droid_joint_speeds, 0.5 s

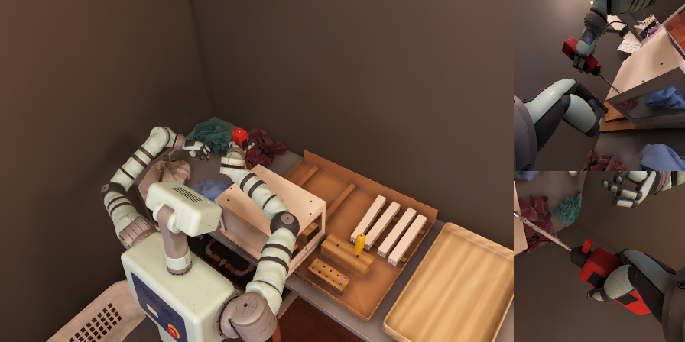R joints 102 3 -59 66 35 -63 3, 593 246 389, 96 -6 -28, 7 100 3, 13, tips 8 20 105, 18 51 100, 4 40 97. L joints 22 77 8 90 149 -79 -29, 494 390 302, 27 -38 -88, -50 73 -47, 0, tips 18 -37 67, 15 -40 104, 5 -37 62. Torso joints 220. Base. Camera -223 -627 1373, 50 52 -69, 65 -75 -9

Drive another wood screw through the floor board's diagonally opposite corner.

[-0.01, 0.00, 0.00, 0.00, -0.01, 0.00, 0.00, 1.00, 0.000, 0.000, 0.000, 0.000, 0.000, 0.000, 0.000, 0.000, 0.000, 0.00, 0.00, 0.00, 0.00, 0.00, 0.00, 0.00, 1.00, 0.000, 0.000, 0.000, 0.000, 0.000, 0.000, 0.000, 0.000, 0.000, 0.000, 0.000, 0.000, 0.000]
